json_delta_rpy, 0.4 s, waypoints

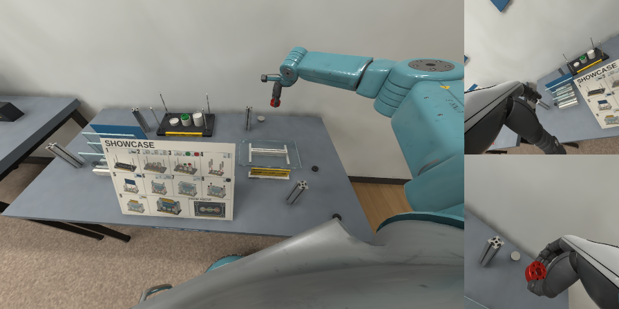R 640 -418 994, 0 0 -100, 87 -50 1, 36, tips 15 20 124, 24 71 126, 6 72 126. L 423 377 1213, 0 0 -100, -100 0 0, 96, tips 15 12 123, 21 -106 124, 4 -106 125. Base. Head -20 52. Camera 127 -26 1390, 58 -21 -79, -34 -94 0

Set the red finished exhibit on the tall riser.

{"right": {"position": {"x": 0.3, "y": 0.4, "z": 0.2}, "rotation": {"roll": -0.1, "pitch": 0.0, "yaw": 0.0}, "grip": 0.22, "thumb": {"thumb_x": 1.8, "thumb_y": 26.7, "thumb_z": -7.7}, "index": {"index_x": -1.9, "index_y": -14.0, "index_z": -3.3}, "middle": {"middle_x": -0.2, "middle_y": -13.6, "middle_z": -5.2}}, "left": {"position": {"x": 0.4, "y": 0.5, "z": -0.4}, "rotation": {"roll": 0.0, "pitch": 0.1, "yaw": 0.0}}, "base": {"forward": 36.4, "left": -0.3, "turn_left": 11.6}}
